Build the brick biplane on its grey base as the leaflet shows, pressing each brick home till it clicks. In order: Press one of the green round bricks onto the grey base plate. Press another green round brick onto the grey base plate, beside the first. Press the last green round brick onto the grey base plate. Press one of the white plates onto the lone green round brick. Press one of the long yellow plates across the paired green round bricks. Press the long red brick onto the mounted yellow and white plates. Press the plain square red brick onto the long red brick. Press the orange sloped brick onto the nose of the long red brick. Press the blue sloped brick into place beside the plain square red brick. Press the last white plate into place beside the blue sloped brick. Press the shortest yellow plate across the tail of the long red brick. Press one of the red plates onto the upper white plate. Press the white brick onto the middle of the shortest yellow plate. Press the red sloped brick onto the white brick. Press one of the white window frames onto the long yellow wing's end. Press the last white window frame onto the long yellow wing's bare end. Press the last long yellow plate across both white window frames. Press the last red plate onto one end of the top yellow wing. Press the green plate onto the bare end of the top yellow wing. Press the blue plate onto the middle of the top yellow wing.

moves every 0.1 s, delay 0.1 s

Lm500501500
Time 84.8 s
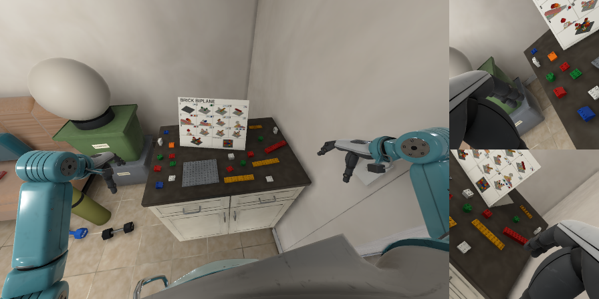C547 R593602327500600500475500597096t515488623i521606624m504606625e612591245 L405612322500600500525500403096t515512623i521394624m504394625e409602238 E486547

R489505501500497500500t500506501i500494501m500494500 L503512494498500499500t500494501i500506501m500506500
R473513502500491500500t500511501i500489501m500488500 L507532484495501498500t500489501i500511501m500512500
R462518503500487500500t500511501i500488501m500488500 L510545475494501498500t500489501i500512501m500512500
R458519503500486500500t500512500i500488500m500488500 L510548472493501498500t500487500i500512500m500512500
R458519503500487500500t500512500i500489500m500488500 L510546470493500497500t500488500i500511500m500512500
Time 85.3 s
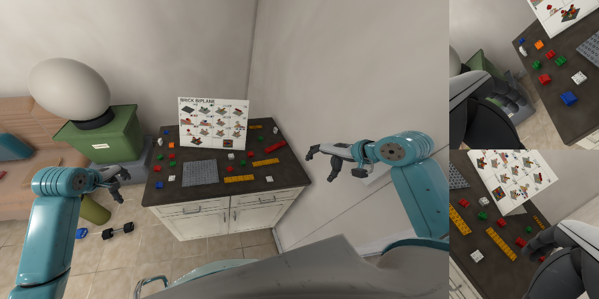C547 R579608328500600500460500592078t515500624i521592626m504593625e610592247 L408628313503600492524492403077t515500624i521408626m504407625e412607228 E486547

R459519503500487500500t500512500i500489500m500488500 L511545469493500497500t500488500i500511500m500512500
R459519503500486501500t500506500i500498500m500498500 L511544468493500497500t500494500i500503500m500502500
R458519504500486501500t501519498i500489499m500494499 L511543466493500498500t501481498i500511499m500506499
R459519504501487501500t500503500i500497500m500496500e486510515 L511541464493500498500t500497500i500503500m500503500
R459519503501487501500t501512499i500491499m500493499e483511515 L510540463493500498500t500488499i500509499m500507499
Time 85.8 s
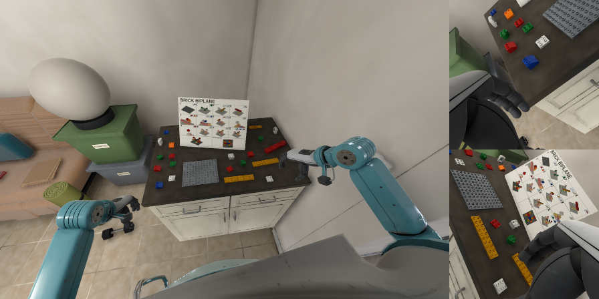C547 R559617330500600500441501580050t516517624i521580625m504583625e607595253 L414648297507598480523479405049t516483624i521420625m504417625e416609214 E486547

R469514502500490500500t499494500i500502500m500499500 L510539462493500498500t499506500i500498500m500501500
R486506501500495500500t500495500 L510538461493500498500t500505500
L510536460493499498500
L510535458493499498500
R500500500 L509535457494499498500
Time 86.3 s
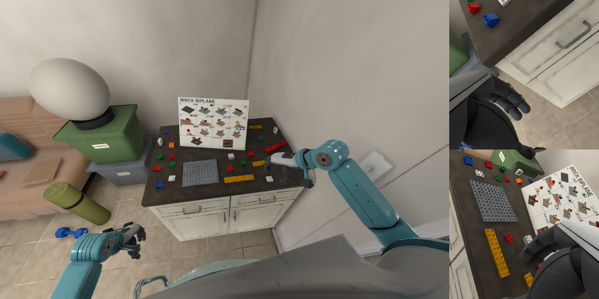C547 R549622331500600500432500573052t515513624i521580625m504581625e602598257 L420670274511594467523465409051t515486624i521420625m504420625e421608196 E486547

L508534457494499499500
L508532457493499499500
L509531456493499499500
L509531454493500499500
L508530454493500500500
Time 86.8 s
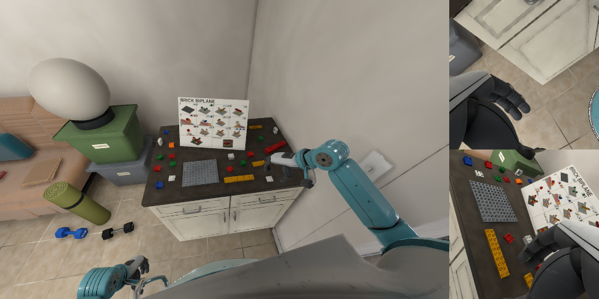C547 R549622331500600500432500573052t515513624i521580625m504581625e602598257 L425687250514589456523454414052t515487624i521420625m504420625e426605184 E486547

L507530454494499500500
L507529453494499500500
L507528453494499500500
L507528453494500500500
L506528453493500501500
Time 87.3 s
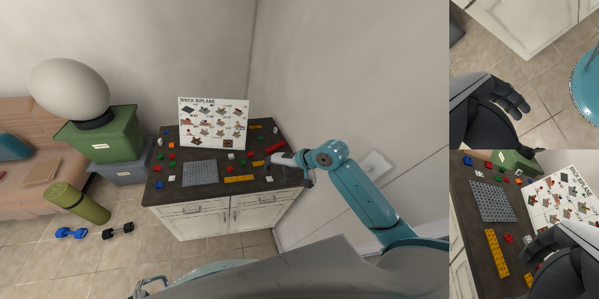C547 R549622331500600500432500573052t515513624i521580625m504581625e602598257 L429703225514583447524445420052t515487624i521420625m504420625e430602176 E486547

L506528452493500501500
L506529453494500501500
L507530454494500501500
L507531455494501501500
L508533458495501500500
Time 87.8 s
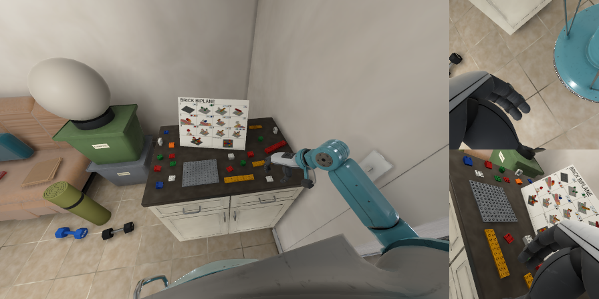C547 R549622331500600500432500573052t515513624i521580625m504581625e602598257 L432718199513577437525436427052t515487624i521420625m504420625e434603177 E486547

L509532468496502500500
L510529483497502500500
R500500500 L511527492497502499500
L511524495498502499500
L506514497
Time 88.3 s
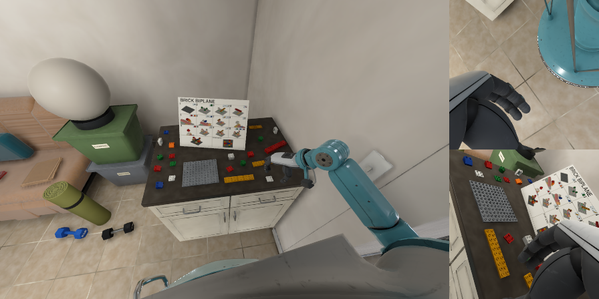C547 R549622331500600500432500573052t515513624i521580625m504581625e602598257 L437733190512573433522432430052t515487624i521420625m504420625e437611195 E486547

L503504498499501500500
hold
L500500499
hold
hold
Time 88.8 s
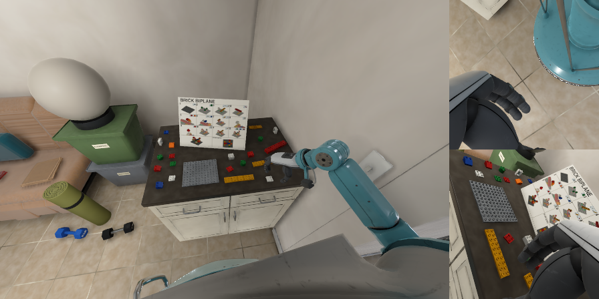C547 R549622331500600500432500573052t515513624i521580625m504581625e602598257 L438734189511572432521431430052t515487624i521420625m504420625e438611198 E486547

hold
B507503504
B518508512
B531514520
B541518527
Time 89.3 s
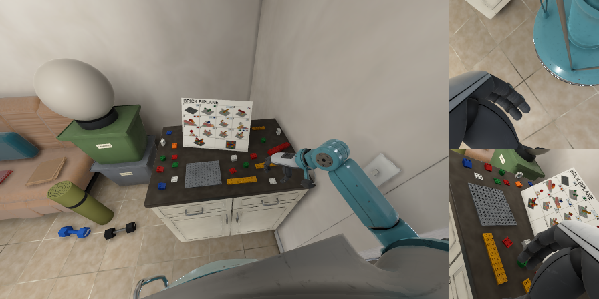C547 R549622331500600500432499573052t515513624i521580625m504581625e602598258 L437734190511573432521432430052t515487624i521420625m504420625e437611199 E486547

B549522532
B554525535
B556526536
B554525535
B549522532
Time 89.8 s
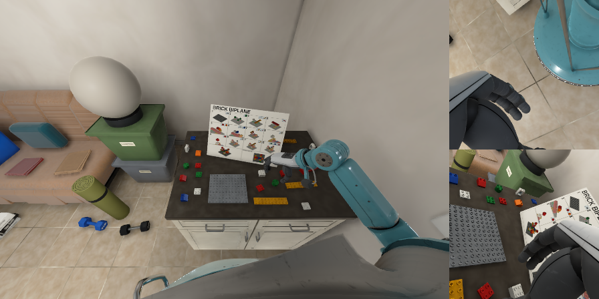C547 R549622330500600500432500573052t515513624i521580625m504581625e603598257 L438734189511572432521431430052t515487624i521420625m504420625e438611197 E486547

B541519528
L501500498 B531514521
B520509513
B508503505
hold
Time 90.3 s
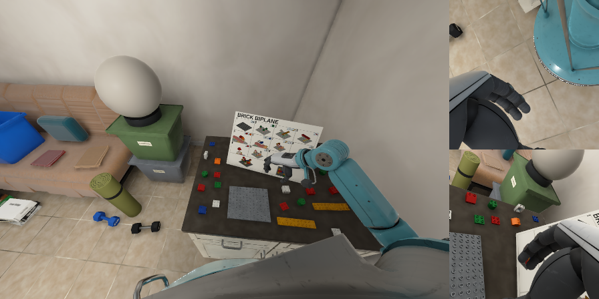C547 R549622330500600500432500573053t515513624i521580625m504581625e603598256 L438734189511572432521431431052t515487624i521420625m504420625e439611197 E486547

hold
hold
hold
hold
hold
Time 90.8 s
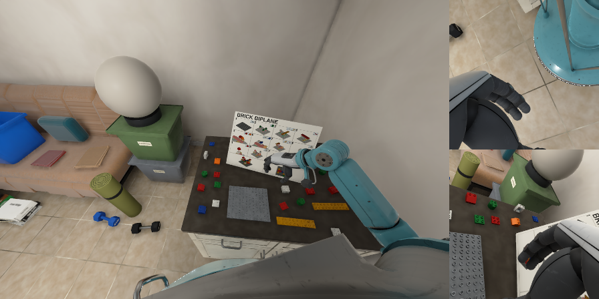C547 R549622331500600500432500573053t515513624i521580625m504581625e603598257 L438734189511572432521431430052t515487624i521420625m504420625e438611198 E486547

hold
R500502500 L500502500e500502500
R500507500e508500502 L500507500e501507500
R500515500e514503504 L500515500e501515500
R500522500e514508504 L500522500e500522506
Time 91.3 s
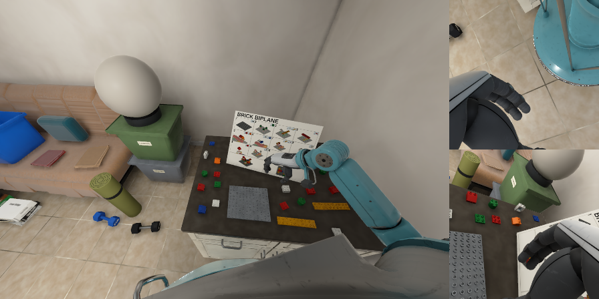C547 R549622330500600500432500573053t515513624i521580625m504581625e605595258 L438735189511572432521431430052t515487624i521420625m504420625e438611198 E486547

R500528500e512512502 L500527500e499527526
R500526500e509512502 L500527500e499527535
R500523500e508514503 L500523500e500523510
R500521500e507514503 L501522500e500522501
R500521499e507514503 L499522498e499522503
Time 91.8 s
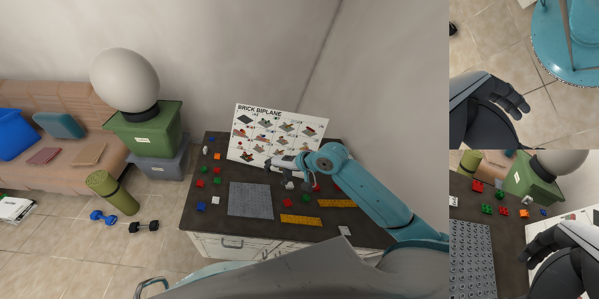C547 R549624329500600500432500573053t515513624i521580625m504581625e611591258 L438736187511572432521431431052t515487624i521420625m504420625e438613205 E486547

R500522500e507514504 L499522501e499523508
R500521501e507513504 L500521501e500521499
R500519500e508511505 L500520501e501519488
R500515499e509509506 L500516499e503515469
R500508500e509502506 L500509500e503509473
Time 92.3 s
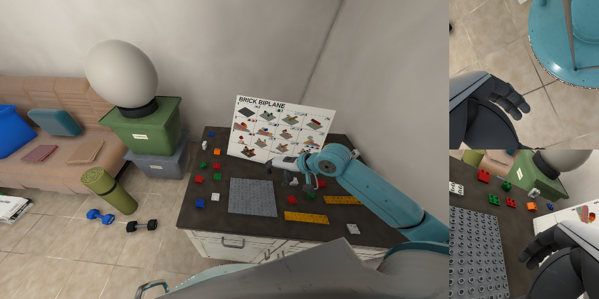C547 R550623327500600500432500573053t515513624i521580625m504581625e615586258 L439735186511572432521431431052t515487624i521420625m504420625e439612199 E486547

Re506497504 Le502502488
hold
hold
L500500500
R500500500
R510495498500497500500
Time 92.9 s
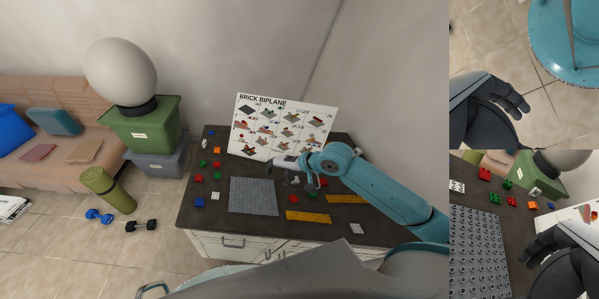C547 R550622327500600500432500573053t515513624i521580625m504581625e617583259 L439734186511572432521431430052t515487624i521420625m504420625e440611196 E486547

R525488496500492500500
R538488494500488500500e523467484
R546494493500487500500e518474477
R550500492500487500500e511484475
R551503492500486500500e505493478
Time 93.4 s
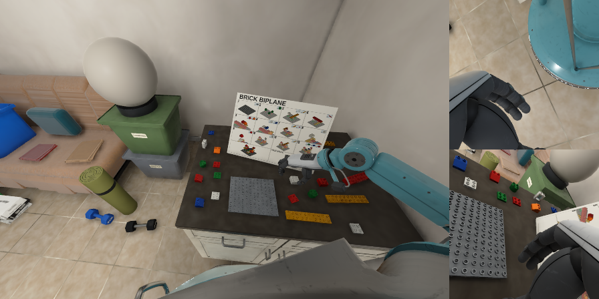C547 R567618325500600500420499561053t515513624i521580625m504581625e626571250 L439734186511572432521431430052t515487624i521420625m504420625e440611196 E486547

R549510492499486500500
R546520493499486499500
R535530495500487499500
R522536497500488499500
R511528498500492499500
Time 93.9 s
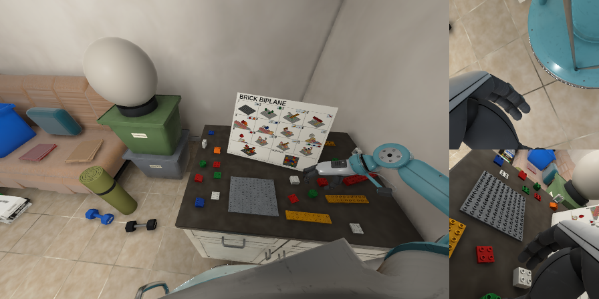C547 R588625321499600500409499542053t515513624i521580625m504581625e626572245 L439734186511572432521431430052t515487624i521420625m504420625e439611196 E486547

R504513499
hold
hold
R500508501
R500516502
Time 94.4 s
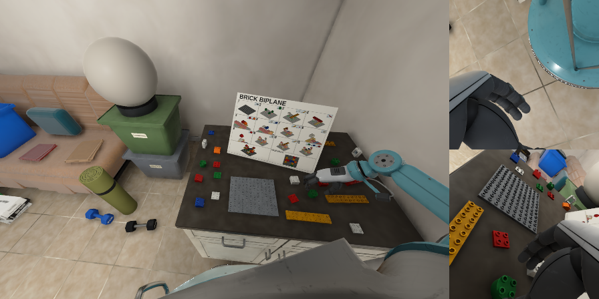C547 R591633321500600500406500535053t515513624i521580625m504581625e625574247 L439734186511572432521431430052t515487624i521420625m504420625e440611196 E486547

R500519502
R500517501
R500515500
R500514499
R500508500
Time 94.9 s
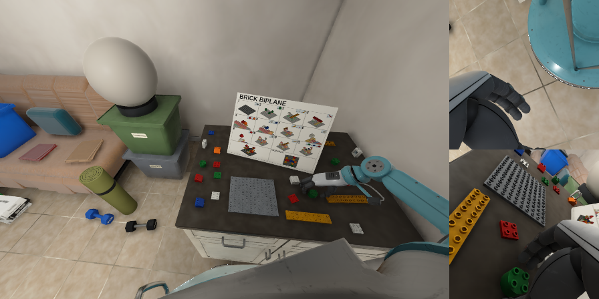C547 R591641321500600500406500535053t515513624i521580625m504581625e623577248 L439734186511572432521431430052t515487624i521420625m504420625e440611196 E486547

R500503500
hold
Rt499501501m500500501
R501502500t499504501i500498501m500498501
R501498500t500509500i500492500m500492500
R501495500t500512500i500488500m500488500
R500495500t500512500i500487500m500488500
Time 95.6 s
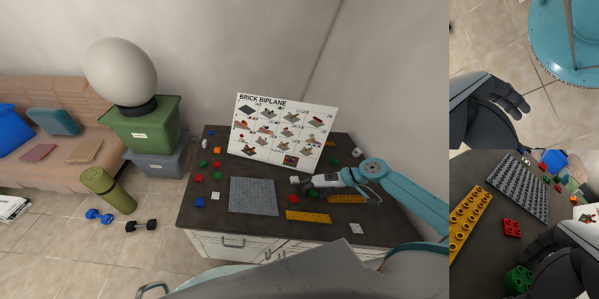C547 R591642321500600500406500535048t515516625i521578626m504578625e623577248 L439734186511572432521431430052t515487624i521420625m504420625e440611196 E486547

Rt500511500i500490500m500489500
Rt500504499i500497499m500499499
Rt501508498i500495498m500499499
R500498500t501512496i499493497m500498498
R497486501
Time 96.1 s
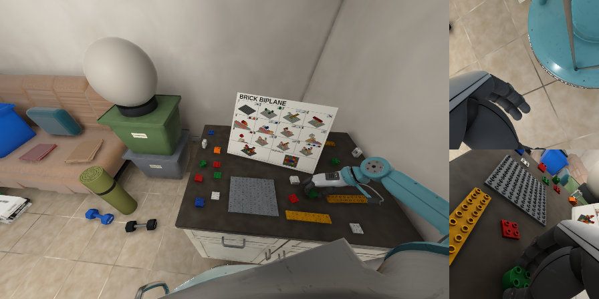C547 R591641321500600500406500535027t515526624i521567625m504568625e623577248 L439734186511572432521431430052t515487624i521420625m504420625e439611196 E486547

R491476502t501511497i499491498m500495499
R474478503
R457485506
R447493507
R444498508
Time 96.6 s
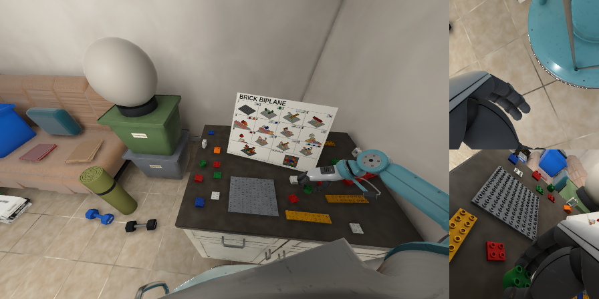C547 R580633323500600500406500535025t516527624i521567625m504567625e624574250 L439734186511572432521431430052t515487624i521420625m504420625e439611196 E486547

R443500508
R444500508
R444500507
R446501507
R456508506
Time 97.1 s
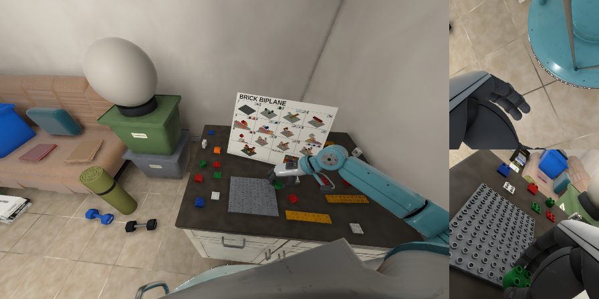C547 R548632327501600500406501535025t515527624i521567625m504566625e613586266 L439734186511572432521431430052t515487624i521420625m504420625e439611196 E486547

R470515504
R485512501
hold
R500501500
hold
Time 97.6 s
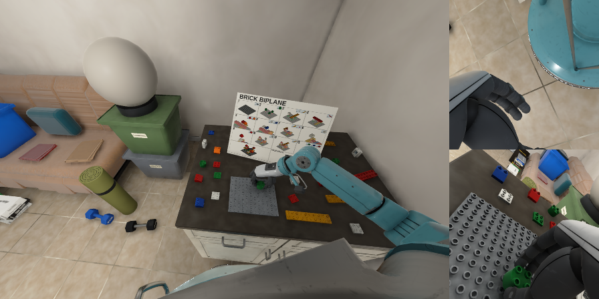C547 R537636328500600500406500535025t515527624i521567625m504566625e607591268 L439734186511572432521431430052t515487624i521420625m504420625e439611196 E486547

hold
R500503500500499500500
R501506499500498500500
R501507499
R500507500
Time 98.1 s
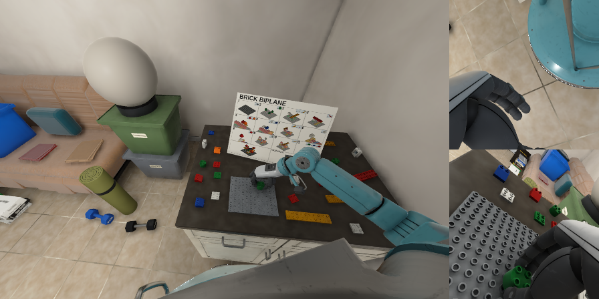C547 R537638328500600500406500533025t515527624i521567625m504566625e607591268 L439734186511572432521431430052t515487624i521420625m504420625e440611196 E486547

hold
R500502500t500512497m500497499
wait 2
R500501500t500506499i500496499m500499500
Rt501500500i500499500m501500500
Rt500499500i500501500m500501500
R501499500t500499500i500502500m500502500
R501489500t500498500i500503500m500503500
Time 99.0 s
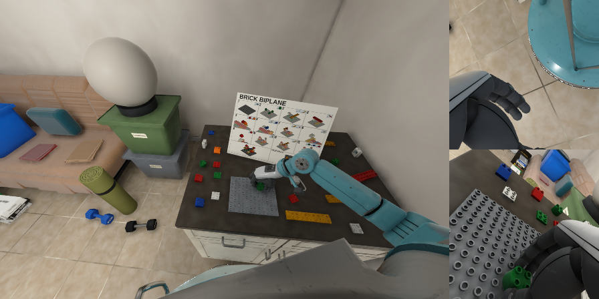C547 R537639328500600500406500533028t516524624i521567625m504567625e606591268 L439734186511572432521431430052t515487624i521420625m504420625e440611196 E486547

R498481501t500497500i500503500m500503500
R486484506t500493500i500507500m500507500
R477494510t500495500m500507500
R481503508t500496500i500505500
R493509503
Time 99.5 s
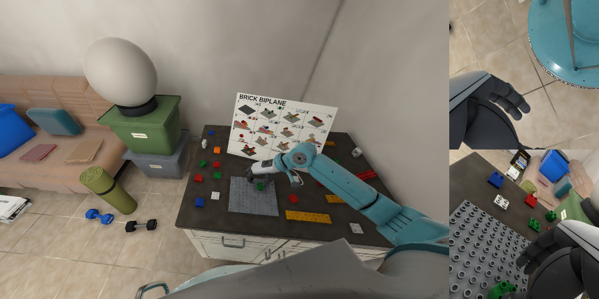C547 R531634331500600500406500533041t515519624i521575625m504575625e602593273 L439734185511572432521431430052t515487624i521420625m504420625e440611196 E486547

R500509500
R501508500
R500510500
R500511500
R501512499t499500501
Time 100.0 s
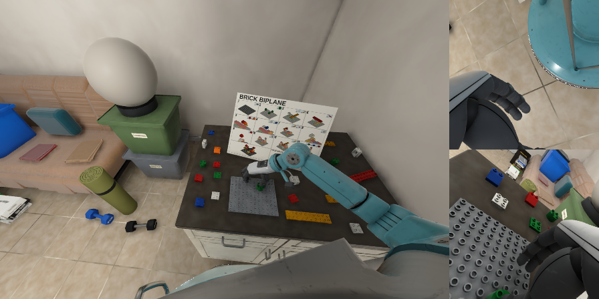C547 R530636332500600500406500534045t516517624i521576625m504576625e601593273 L439735186511572432521431430052t515487624i521420625m504420625e440611197 E486547

R501514499500499501500t499501501
R502515499
Rt499502501
Rt498503501
hold
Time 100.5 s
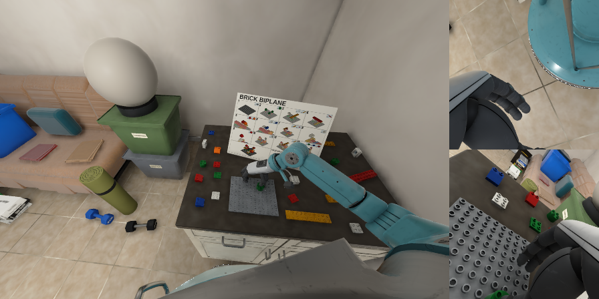C547 R530636332501600500406501533045t516516624i521576625m504576625e601593274 L439735186511573432521431430052t515487624i521420625m504420625e440611197 E486547

R502514498t498499500i500504500m500504500
R501507499500500501500t497498500
R500499500t497497500i500504500
R500492501t498496500
R498485502t498496500
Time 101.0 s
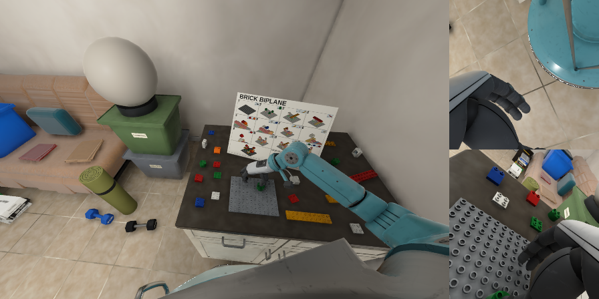C547 R530635331502600499406502533051t514515624i521580625m504580625e601593274 L439734185511572432521431430052t515487624i521420625m504420625e440611196 E486547

R486481507500503501500t501498500
R472482515500508500500t501500500
R459489521500511500500
R452496524500512501500e453514520
R449499525501512501500t501500500e448512519
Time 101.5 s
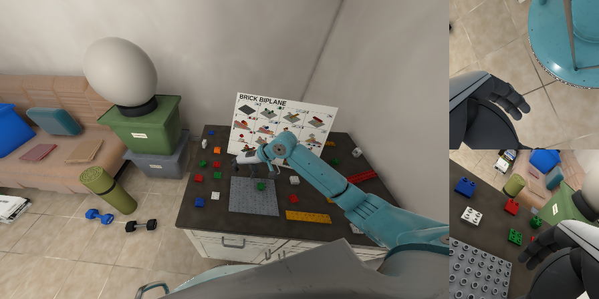C547 R514628339501600499411501546052t514513624i521580625m504580625e587597283 L439734186511572432521431430052t515487624i521420625m504420625e439611196 E486547

R449500525501512500500
R449500525501512500500
R449500525501513500500
R449500525501513501500e452491519
R450502524501512501500e456485520
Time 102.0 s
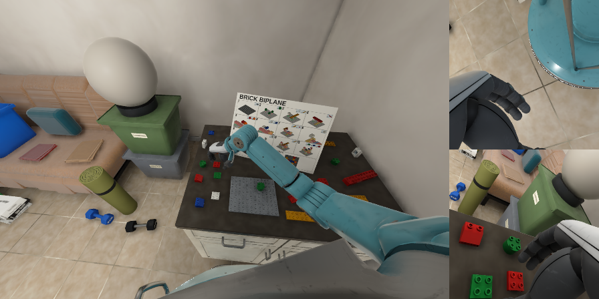C547 R490628351501600499422501563052t515513624i521580625m504580625e565598291 L439734186511572432521431430052t515487624i521420625m504420625e439611196 E486547

R457509522501511500500
R466515517501510500500
R481513509
R494506503
hold
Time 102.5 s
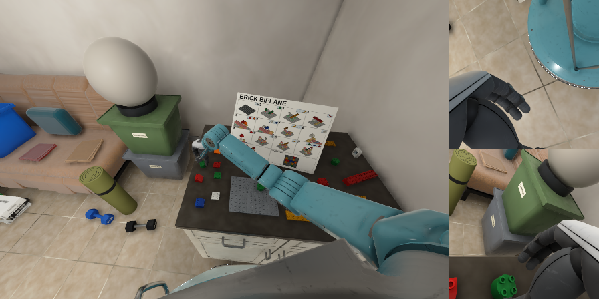C547 R473633360500600500433501574052t515513624i521580625m504580625e545592297 L439734186511572432521431430052t515487624i521420625m504420625e440611196 E486547

hold
hold
hold
R500509502500504500500t500506500i500495500m500495500
R500517502500507500500t500511500i500489500m500489500
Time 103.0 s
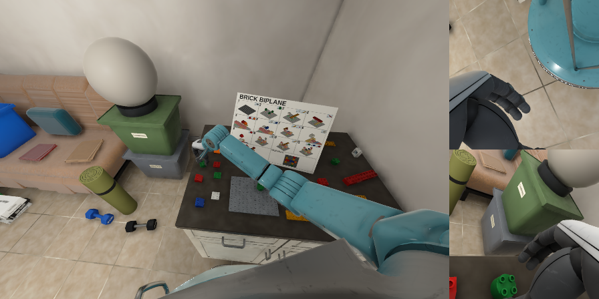C547 R473634360500600500434500575051t515514624i521580625m504579625e545592296 L439734186511572432521431430052t515487624i521420625m504420625e439611196 E486547

R499520501t500512500i500488500m500488500
R499517500500502500500t500511500i500488500m500488500
R500510500t500500499i500499500m500499500
Rt500504499i500497499m500499500
R501501500t501509498i500495498m500499499
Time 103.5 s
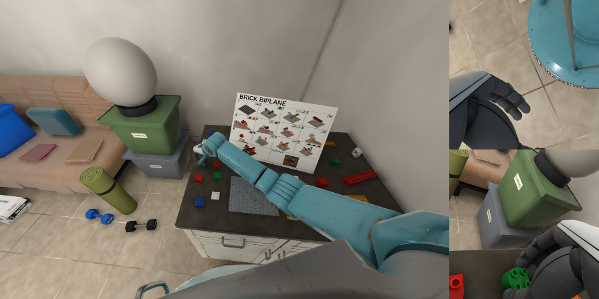C547 R473641360500600500438500579029t515524624i521568625m504568625e543593295 L439734186511572432521431430052t515487624i521420625m504420625e439611196 E486547

Rt501513497i500491498m500496498
Rm500496499
hold
Ri499492498
Rm501496499
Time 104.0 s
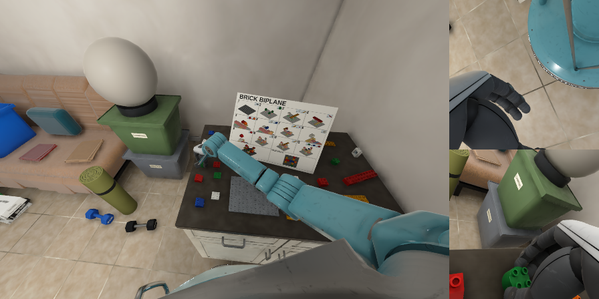C547 R473641360500600500438500579025t515527624i521567625m504567625e543593295 L439734186511572432521431430052t515487624i521420625m504420625e439611196 E486547

R500498500
R502489499
R505479496
R517479487
R530485478e538512493
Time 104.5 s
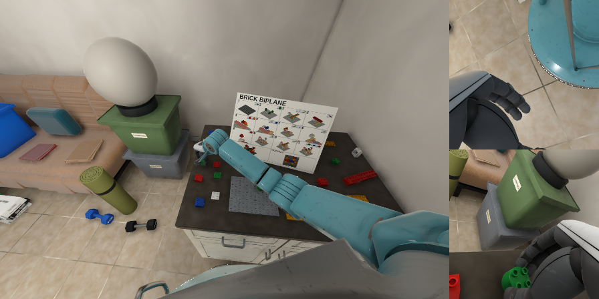C547 R476634358500600500438500578025t515527624i521567625m504567625e548595294 L439734186511572432521431430052t515487624i521420625m504420625e440611196 E486547

R538493472e547513488
R540498469499499500500e546513483
R540500469
R541501469
R541501469
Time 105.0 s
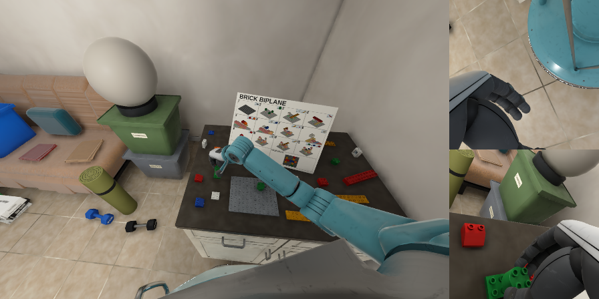C547 R497632342500600500438500578025t515527624i521567625m504567625e571601285 L439734186511572432521431430052t515487624i521420625m504420625e440611196 E486547

R541501469500499500500
R541500470
R541500470
R540500470
R540501469
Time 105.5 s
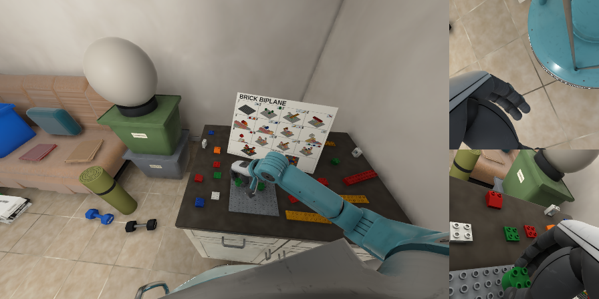C547 R518632326500600500437499577025t515527624i521567625m504567625e595599271 L439734186511572432521431430052t515487624i521420625m504420625e439611196 E486547

R540501470
R539502471499499500500
R530509478
R519515485
R509512493
